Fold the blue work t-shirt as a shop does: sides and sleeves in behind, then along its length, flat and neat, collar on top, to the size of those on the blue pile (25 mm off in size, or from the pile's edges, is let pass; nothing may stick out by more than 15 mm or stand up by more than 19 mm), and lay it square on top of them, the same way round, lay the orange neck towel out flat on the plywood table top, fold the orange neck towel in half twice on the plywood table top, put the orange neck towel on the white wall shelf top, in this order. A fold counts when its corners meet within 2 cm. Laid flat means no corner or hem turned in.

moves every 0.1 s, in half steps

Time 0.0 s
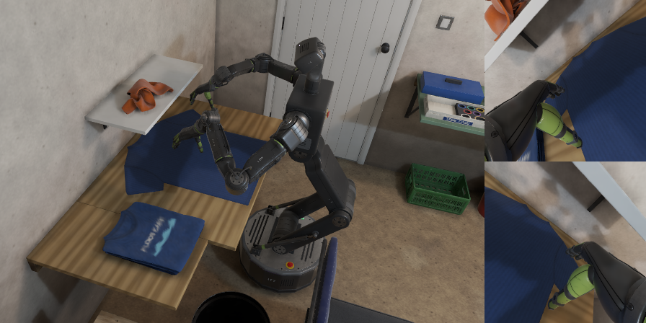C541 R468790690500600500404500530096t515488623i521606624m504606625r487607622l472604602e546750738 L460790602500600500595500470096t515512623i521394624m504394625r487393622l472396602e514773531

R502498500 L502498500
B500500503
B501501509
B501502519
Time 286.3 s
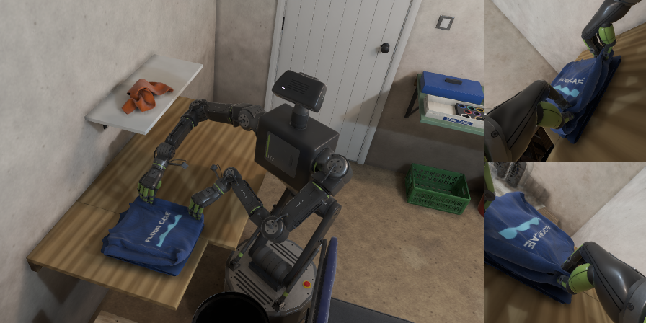C541 R425816541483592465470461413001t515532624i521548625m504548626r487548622l472549609e470769647 L472818527468592478576539552001t517464625i521449626m509448626r487452622l472451610e552792489

R508500517 L504496504
R507504513 L504498504
R505508509 L504500504
R506512505 L502502502
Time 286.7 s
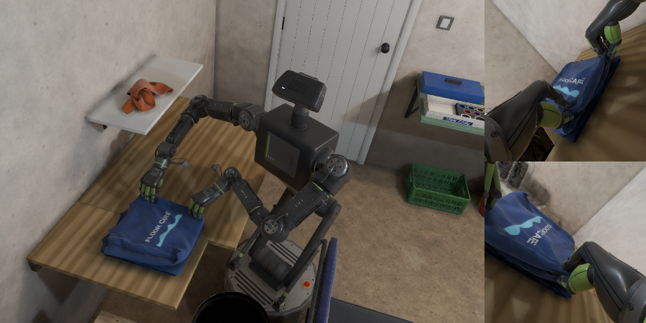C541 R426818544483592465471461412001t515532624i521548625m504548626r487548622l472549609e470765649 L472818528468592478576539552001t517464625i521449626m509448626r487452622l472451610e552792489

R504512502 L502502502
R504508498 L502504500
R502502496 L502504500
R501500492 L502502498
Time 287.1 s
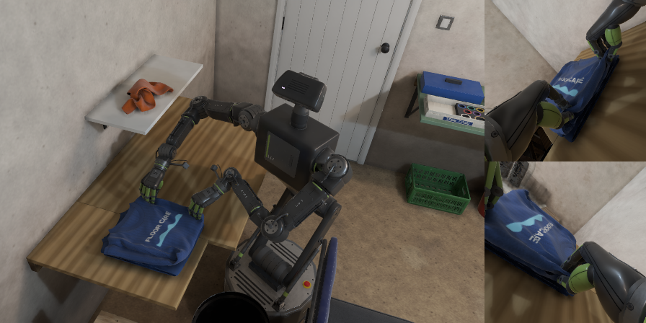C541 R426820543483592465471461412001t515532624i521548625m504548626r487548622l472549609e470767649 L472819528468592478576539552001t517464625i521449626m509448626r487452622l472451610e552792490

R501498488 L502500498
R500498484 L502500498
R498498480 L502500496
R496498479
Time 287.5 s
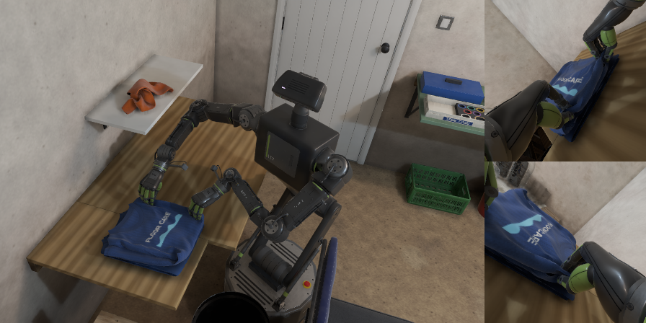C541 R425820541483592465471461412001t515532624i521548625m504548626r487547622l472549609e470771646 L472819528468592478576539552001t517464625i521449626m509448626r487452622l472451610e552792489

R496498479 L500498496
R498500480 L500498496
R498500482 L501500494
R500500486
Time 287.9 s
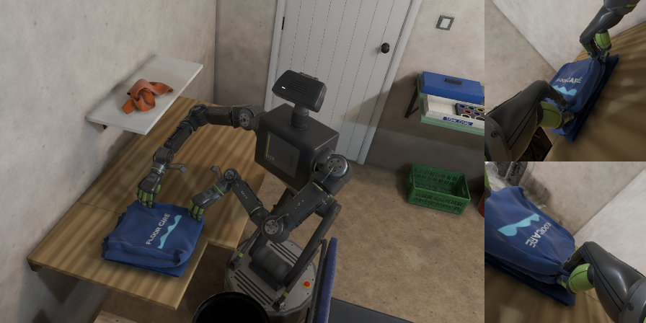C541 R424820537483592465471461412001t515532624i521548625m504548626r487547622l472549609e469775643 L472819527468592478576539552001t517464625i521449626m509448626r487452622l472451610e552792489

R499500488 L502498496
hold
hold
hold
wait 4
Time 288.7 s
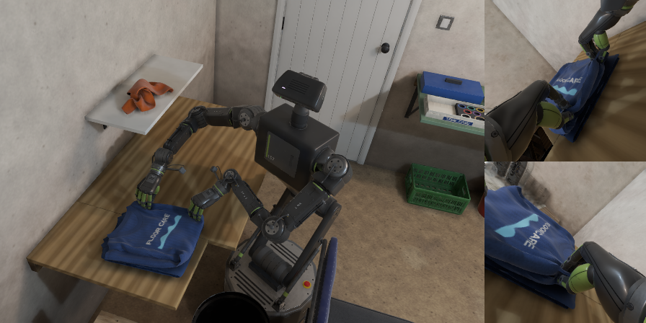C541 R423820535483592465471461412001t515532624i521548625m504548626r487547622l472549609e469776642 L472819527468592478576539552001t517464625i521449626m509448626r487452622l472451610e553792489

R504496498500502500500 L502496500
R504492500
R504490500 L502494500
R504490500500500502500 L502492500498500502500
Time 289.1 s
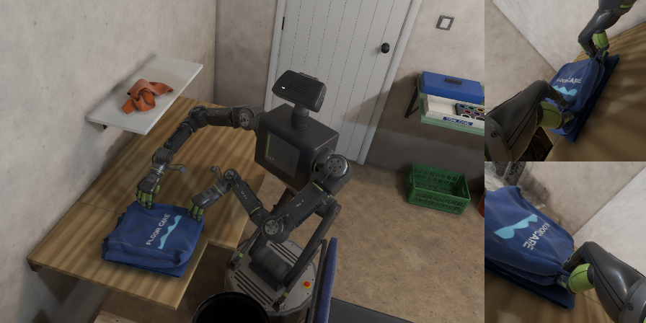C541 R424819535483592465470462413001t515532624i521548625m504548626r487547622l472549609e469776642 L472819527468592478576539552001t517464625i521449626m509448626r487452622l472451610e552792489

R506492501 L502494500
hold
hold
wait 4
L504496500
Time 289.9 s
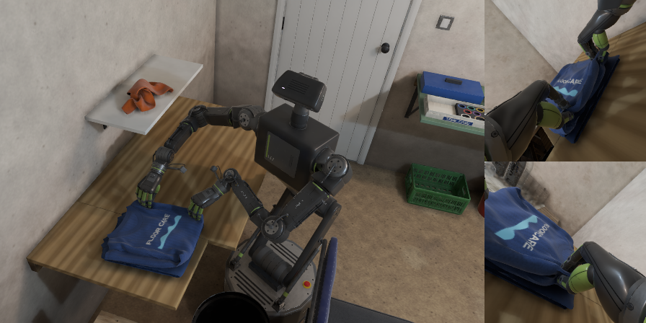C541 R424818535482592465471461413001t515532624i521548625m504548626r487547622l472549609e469775643 L472819527467592478576540552001t517464625i521449626m509448626r487452622l472451610e552792489

hold
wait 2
R504498502t506542478i497479488m501489493r500502500l500502501 L504498502t504457476i497524488m496512493r500499500l500498500
R504496504t503524491i499498498m500502498r500508500l498509502 L508498503t501478490i499508496m496501498r500492500l499493501
R505496507t500500499i500515501m500515500r499518500l499519501 L510498505t499503499i500488500m497487500r499482500l499482500
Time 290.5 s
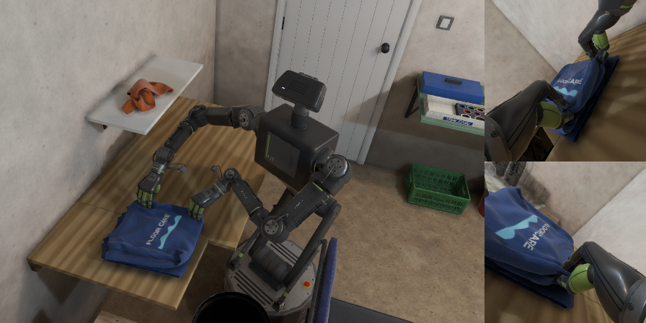C541 R424818536482592465471461413002t515533624i521549625m504550626r487550622l472552610e469775643 L472818527467592478576540552001t516464625i521448626m505447626r487450622l472448610e552792489

R505496507t500491500i500520501m500518500r500520500l501520500 L508498503t499513500i499483500m499484500r500481501l500480500
R505496507t500486501i500521500m500519500 L508498505t499517500i499479500m499484500r501488499
R506496505i500512499m500511500r501508500l501507499 L508498505t499513500i500488499m499491500r501492499l501492499
R506498505t500496501i500504500m500504500 L508498505t500504500i500497499m500497500
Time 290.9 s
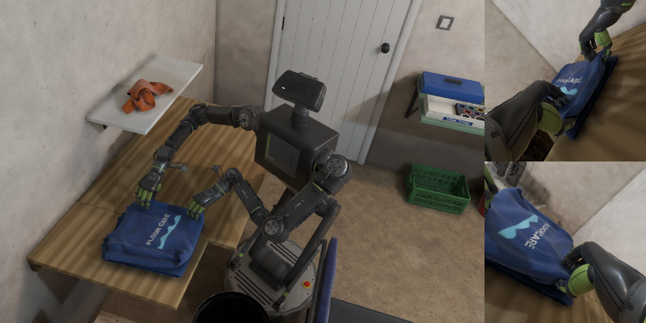C541 R425818537482592465471461413033t515523624i521572625m504571625r487570622l472572610e469773644 L473818528467592477576540552033t515477624i521428626m504429625r488432622l472429610e553793489

R505498507i500499500m500499500 L508498503
R505496507t500501500 L510498503m500501500
R505496507 L508498503
L506498503
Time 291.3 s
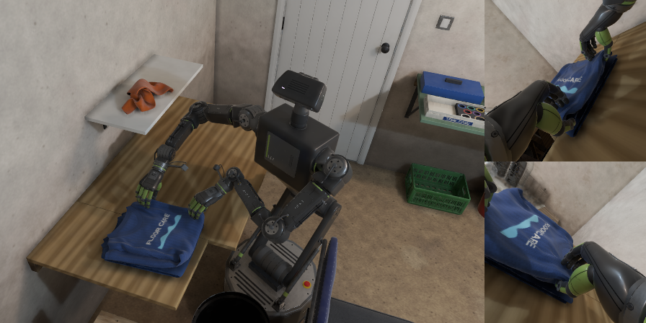C541 R425818539482592465471461413033t515523625i521571626m504570625r488571622l472573609e470772646 L474818529467592478576540552032t515477625i521429625m504429625r487429622l472427609e553793489

hold
hold
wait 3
R504498498
hold
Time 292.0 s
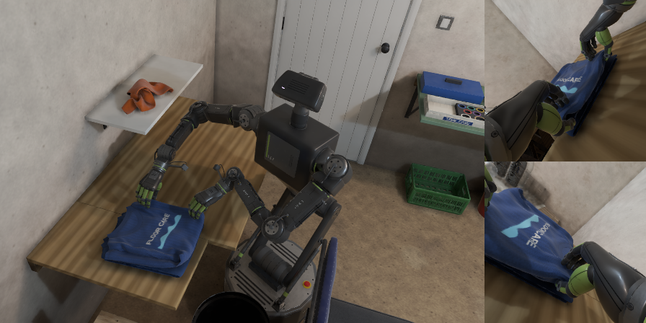C541 R425818539482592465471461413032t515523624i521571626m504570625r488571622l472573609e470772646 L475818529467592478576540552032t515477625i521429625m504429625r487429622l472427609e553793490

hold
hold
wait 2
R504476500 L504482500
R504454500500502500500 L504464502e486484496
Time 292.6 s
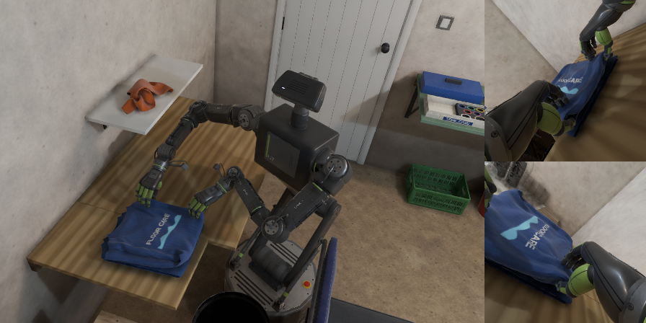C541 R425815539482592465471461413032t515523624i521571626m504570625r488571622l472573609e470771646 L475816529467592478576540552032t515477625i521429625m504429625r487429622l472427609e553793489

R504446498502508496500 L504454502502504498500e485478492
R503454494505516494500 L504452498503506494500
R502460484507522493500 L509456493505512490500
R503468472509526491500 L517462488507516489500e502470464
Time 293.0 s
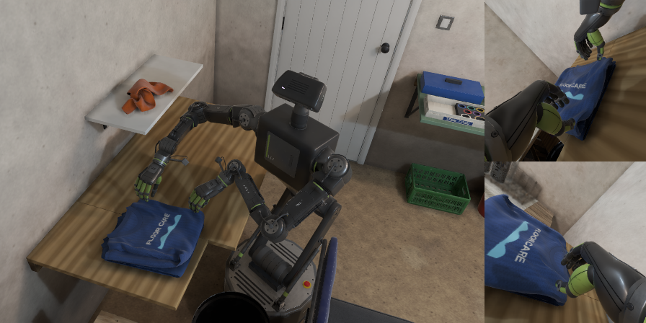C541 R425806537483594471458466416032t515523624i521571626m504570625r488571622l472573609e468771644 L476807529471594482581534548032t515477625i521429625m504429625r487429622l472427609e551789487

R502474462509528491500 L526470481507516489500e505462452
R503482456509526491500 L531476477507514489500e513470453
R505488458507520493500 L528486479507512489500
R504492466504516496500 L522492484505510492500
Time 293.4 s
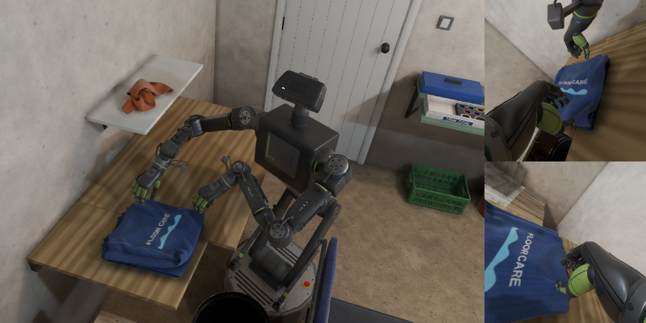C541 R426803528485597479442475422032t515523624i521571626m504570625r488571622l472573609e465781631 L482803524477597490588525540032t515477625i521429625m504429625r487429622l472427609e554783477

R504496482 L513496491
R503496494502502500500
L504498502500500498500
R504498500500500500500
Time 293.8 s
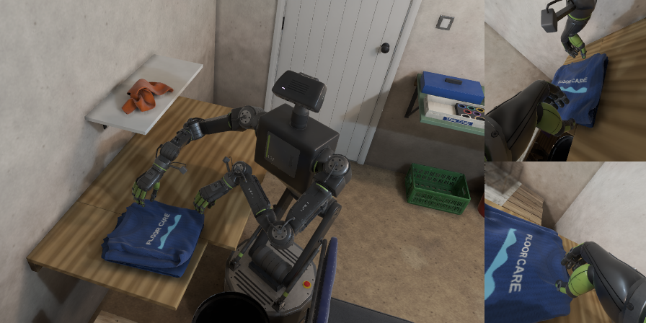C541 R426803527485597481440476424032t515523624i521571626m504570625r488571622l472573609e465783627 L483803524478597491589524539032t515477625i521429625m504429625r487429622l472427609e555783475

hold
hold
R502496498
hold
B504501501
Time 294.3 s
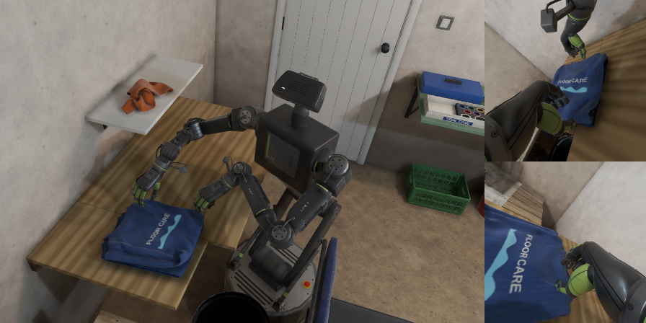C541 R426803527485597481440476424032t515523624i521571626m504570625r488571622l472573609e465783626 L483803524478597491589524539032t515477625i521429625m504429625r487429622l472427609e555783475

B514503503
B524506504
B527506505
B520504504
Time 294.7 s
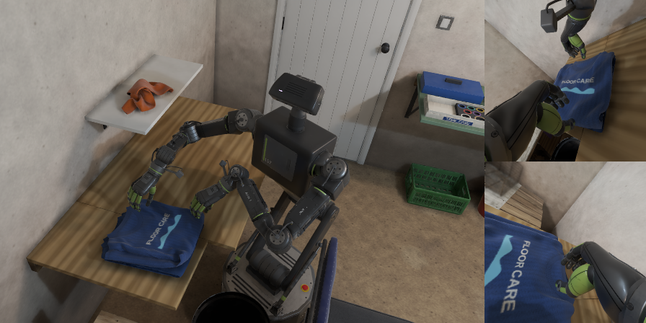C541 R422803518485597481441476423032t515523624i521571626m504570625r488571622l472573609e459783618 L479803516478597490588524540032t515477625i521429625m504429625r487429622l472427609e552783468

L502498500
hold
hold
hold
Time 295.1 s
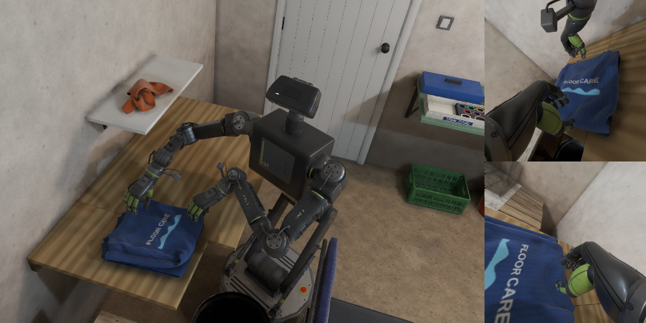C541 R421802517485597480441475423032t515523624i521571626m504570625r488571622l472573609e458783617 L478803515478597490588524540032t515477625i521429625m504429625r487429622l472427609e550783466

R499502492
hold
hold
hold
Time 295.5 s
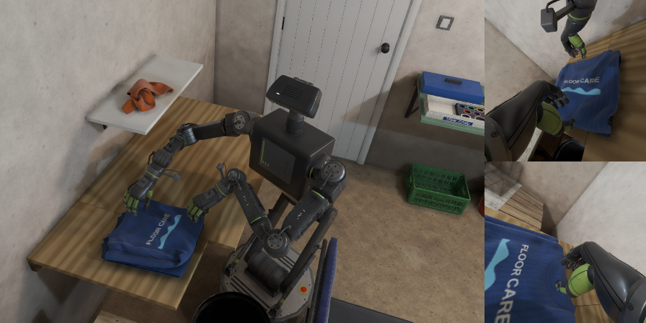C541 R420803515485597481441476423032t515523624i521571626m504570625r488571622l472573609e458783616 L477803513479597491588523541032t515477625i521429625m504429625r487429622l472427609e551783466

hold
hold
R498498484500506500500t500505500i500495500m500495500r500494499l501495500 L499498488500496500500
R490500465500514500500 L497498474500492498500
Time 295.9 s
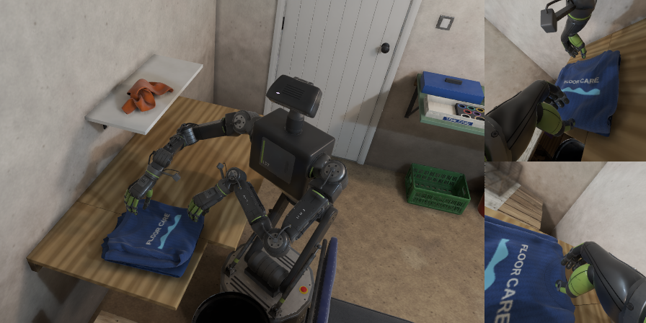C541 R420803515485597481440476424031t515524624i521570626m504569625r488570622l472572609e458784614 L478803513479597490588524541032t515477625i521429625m504429625r487429622l472427609e551783466

R484502446502522498500t500505500i500494500m500495500r500494500l500495500 L494498461502488498500
R479504435502526498500t500505500i500494500m500495500r500496500l500495500 L493498455502486498500
R476502427500530500500t500504500i500494500m500495500r500496500l500495500 L493500451502486498500
R474502425500532500500t500504500i500494500m500495500r500495500l500495500 L492498447500484498500
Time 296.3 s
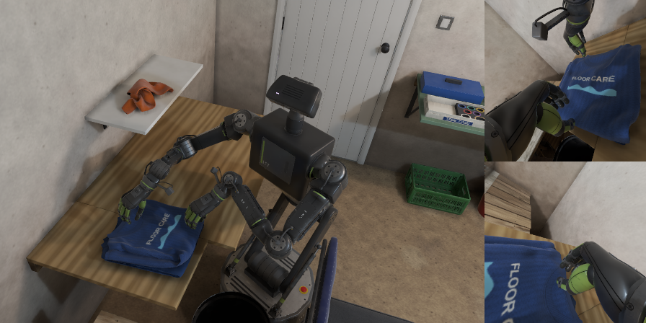C541 R415804501484597485426478436017t515530624i521562626m504562625r488563621l472565609e457789595 L476803504481598490584521550032t515477625i521429625m504429625r487429622l472427609e553783464

R474502423502532500500t500504500i500494500m500495500r500495500l500495500 L492498447500482496500
R474502425502532500500t500505500i500494500m500495500r500495500l500495500 L492498447502482496500e503488488
R476502425500532502500t500505500i500494500m500495500r500495500l500495500 L492498449502484498500
R478502429500530502500t500505500i500494500m500494500r500495500l500495500 L493496453500486498500
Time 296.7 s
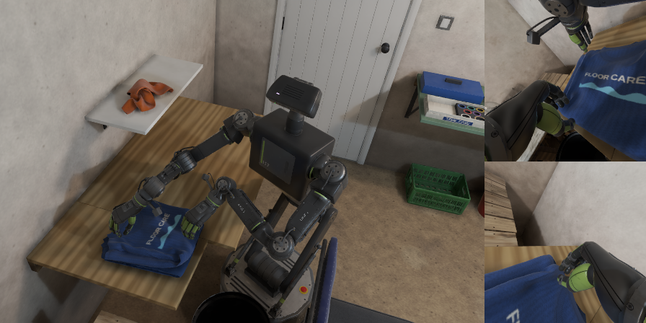C541 R409805485482598490413479455005t515536625i521555626m504556626r488557622l472559609e459788572 L473803492485598489577519561032t515477625i521429625m504429625r487429622l472427609e554781461

R484500444500524500500t500505500m500494500r500495500l500494500 L496498463500488498500
R488498462500516500500t500505500i500497499r500495500 L497496474500492500500
R494498483500508502500t500503500i500498499m500499500r500497500 L500496486500496500500
R500498496t501512496i499493497m500496498 L500498496500498500500
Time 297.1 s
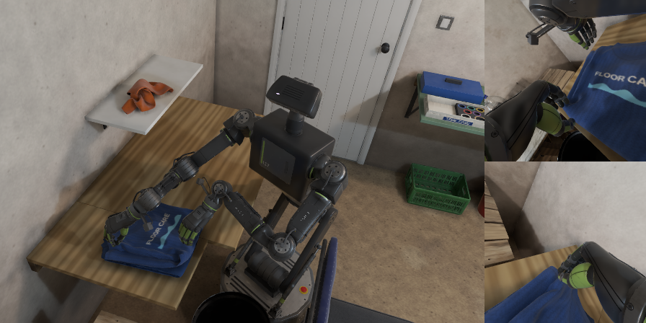C541 R406806476481598493408480466000t515540625i521552626m504551626r488551622l472553609e461784559 L472803486487598488573517566032t515477625i521429625m504429625r487429622l472427609e554780461

Rt503526487i498485493m500493496
Rt504531484i498482492m501491496
R502498498t503521490i500486494m501495497 L504498500
R505498490500498500500t503510496i502490497m500498499 L510496499
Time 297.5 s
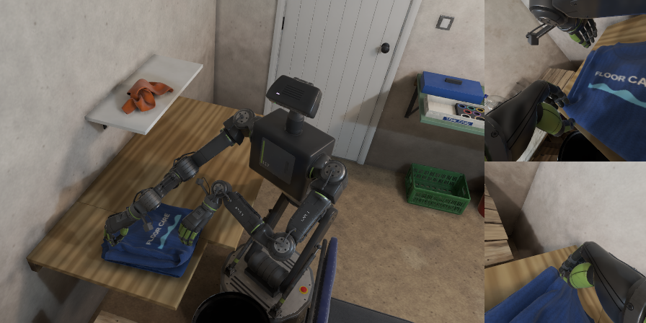C541 R405806476480598493408479466000t514545623i521552626m505549625r488551622l472553609e461784559 L472803486487598488573517566032t515477625i521429625m504429625r487429622l472427609e554780461

R508498483502496500500t501500499i500496499m499500500 L518494500
R509498473502494498500t500498499i499498499m499501500 L524492499
R512500465500492498500t500499499 L530492497
R517504460500488498500 L532492498
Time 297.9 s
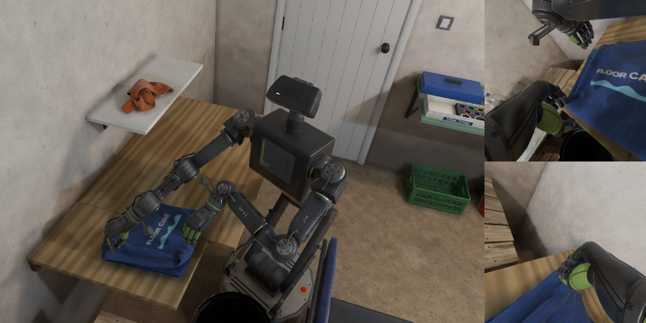C541 R407806470482598493409481462000t514541623i521551626m503550625r488551622l472553609e463783554 L476802485487598488573518566032t515477625i521429625m504429625r487429622l472427609e557781459

R519508458500486498500m501500500 L532490500
R520510460500486498500 L526490499
R522512464502488498500 L520494500
R524514468502490498500m500499500 L512496499
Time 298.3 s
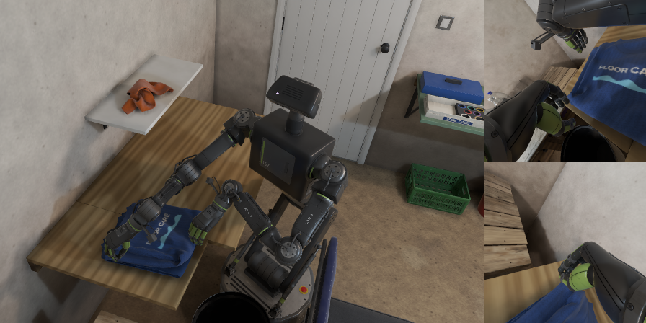C541 R411809461484598492413482453000t514541623i522551625m504550625r488551622l472553609e465780549 L482801485487598488573518566032t515477625i521429625m504429625r487429622l472427609e560781457

R527518473500490496500
R531524477500490496500
R530530479502492496500t501502500
R526532483502494496500t501503500i500498500
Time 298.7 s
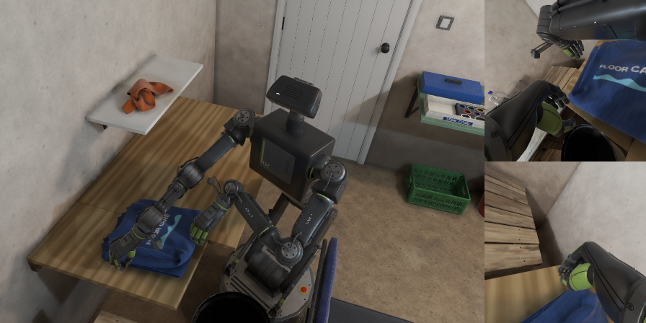C541 R417814455488599493416486447000t514541623i522551625m504550625r488551622l472553609e468781545 L482801485487598488573517566032t515477625i521429625m504429625r487429622l472427609e560781457

R519532488502494496500
R515532496502496496500i499497499
R508530501 L502498502
R506526505500500498500
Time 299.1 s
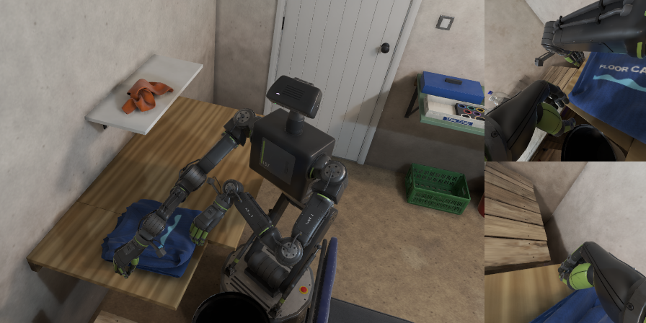C541 R420822453490599494418489445000t515541624i521551626m504550625r488551622l472553609e471782543 L482801485487598488573517566032t515477625i521429625m504429625r487429622l472427609e560781457

R505522507
R505518509
R503512508
R502504504
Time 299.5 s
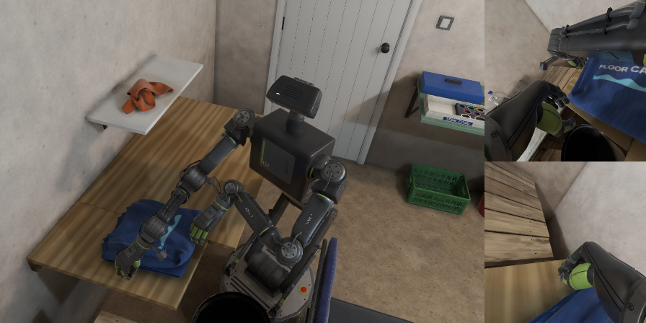C541 R420826455491599494418489444000t515541624i521551626m504550625r488551622l472553609e471784545 L482801485487598488573517566032t515477625i521429625m504429625r487429622l472427609e560781457

hold
hold
hold
R504496502
R504496504
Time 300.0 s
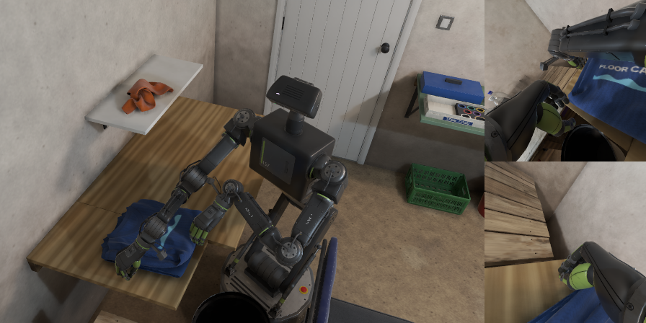C541 R420826455491599494418489444000t515541624i521551626m504550625r488551622l472553609e471784545 L482801485487598488573517566032t515477625i521429625m504429625r487429622l472427609e560781457

R503498506e494496503
R505498509
R503496512502500500500
R505498513
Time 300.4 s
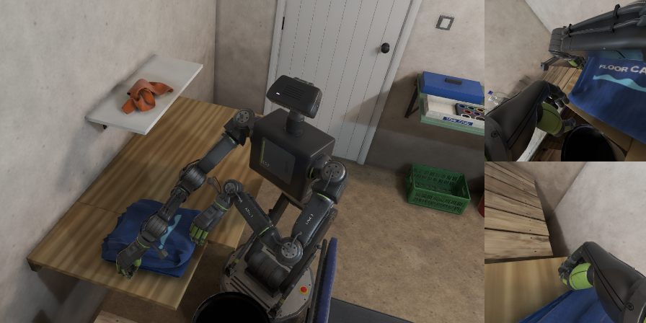C541 R421826457491599495418490444000t515541624i521551626m504550625r488551622l472553609e470785547 L482801485487598488573517566032t515477625i521429625m504429625r487429622l472427609e560781457

R507498511
R507498513
R505496513i500495499r500496500l500498500
R505498513t502511496i499490496m500497498l500499500
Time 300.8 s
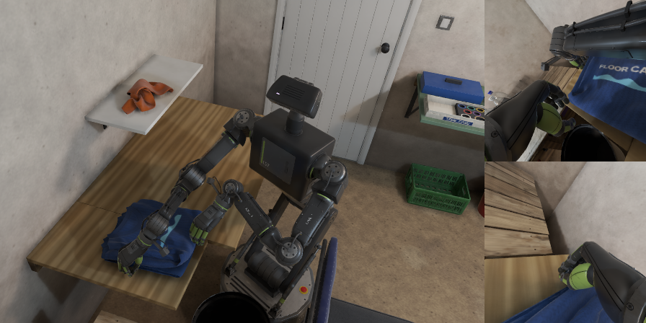C541 R422826459491599495418489444000t515541624i521551626m504550625r488549622l473553610e469787549 L482801485487598488573517566032t515477625i521429625m504429625r487429622l472427609e560781457

R507500513t501506498i499493497m500499499
R506500515500500498500l499498499
R504500515r500498499
R504500515m500499500
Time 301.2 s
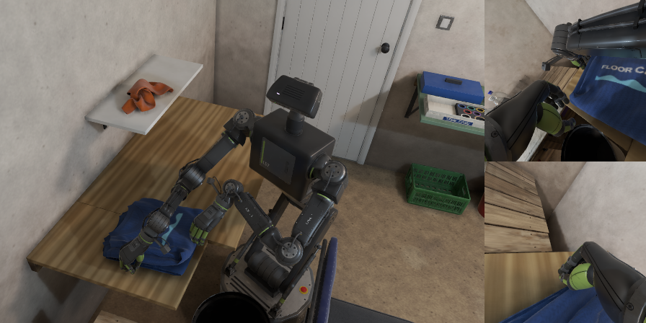C541 R422826461491599495418490444000t513540624i521548625m504549624r488547622l473552609e469788552 L482801485487598488573517566032t515477625i521429625m504429625r487429622l472427609e560781457

R507500513
R507500513l499500500
R505500513t502507498
R505500511
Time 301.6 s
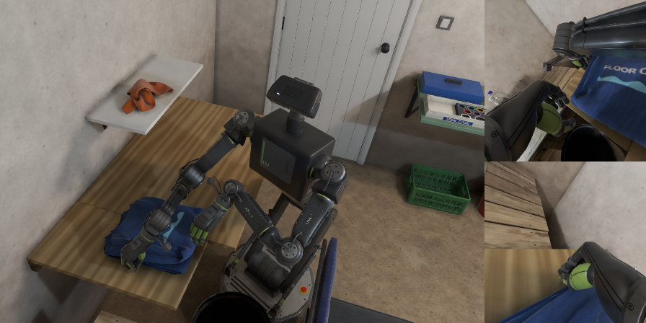C541 R423826463491600495418490444000t513540624i521548625m504549625r487547622l473552609e468790554 L482801485487598488573517566032t515477625i521429625m504429625r487429622l472427609e560781457

R503498508
R503498506
Rt502508498i500496499
hold
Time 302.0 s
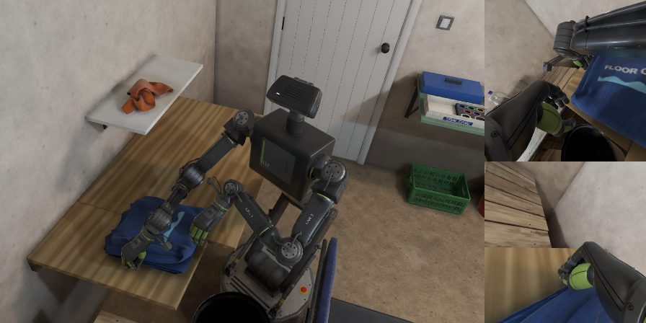C541 R423826464492600495418490444000t513541624i521548625m504549625r487547622l473552609e468790555 L482801485487598488573517566032t515477625i521429625m504429625r487429622l472427609e560781457

hold
R500500500
R498500498
R496498496498500502500
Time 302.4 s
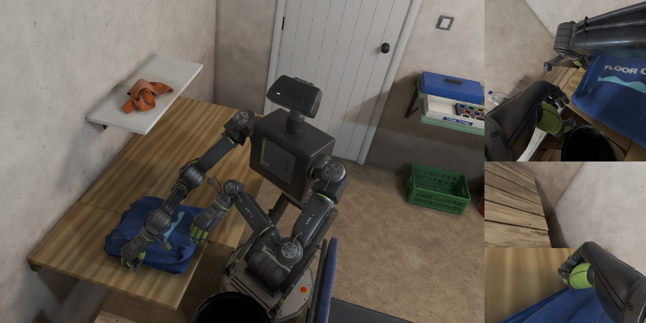C541 R423827464492600495418490444000t514542624i521550625m504549625r488546621l473552609e468790555 L482801485487598488573517566032t515477625i521429625m504429625r487429622l472427609e560781457

R495498493
R495498493498500502500
R493496493498500504500t502508497i499493497
R492496495t502509497m500498499
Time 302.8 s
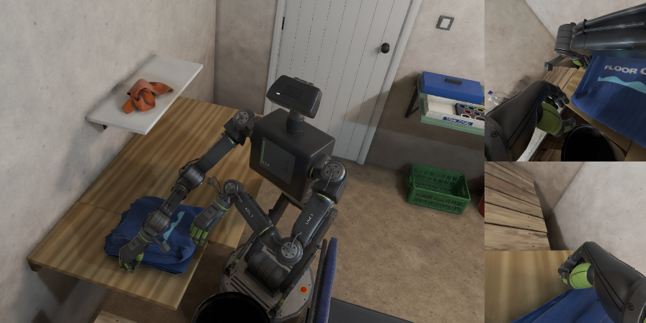C541 R421827462490599493418488444000t514542624i521550625m504550625r488546621l473551609e468789554 L482801485487598488573517566032t515477625i521429625m504429625r487429622l472427609e560781457

R492496495498500502500t502510497i499492497
R492496497498500502500i499494498r500503500l500501500
R490496499498500502500t502502500i499498499m501500500r500504500
R490498503498500502500t501501499i500499499
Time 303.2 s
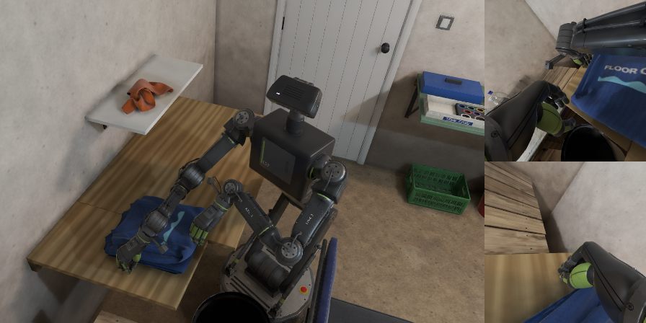C541 R419827461489599492418486444000t514542624i521550625m504550625r488549621l473552609e468789553 L482801485487598488573517566032t515477625i521429625m504429625r487429622l472427609e560781457

R490498503498500502500t501501499
R492498503
R492496503500500502500t501503499
R492498503
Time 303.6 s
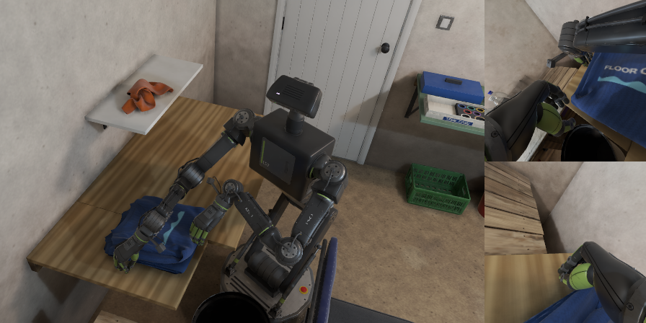C541 R416827462488599491418485444000t514540624i521549625m505550625r488550621l473552609e468788553 L482801485487598488573517566032t515477625i521429625m504429625r487429622l472427609e560781457

R490498503500500502500
R490496503498500502500i500501500
R492496503
R492498503
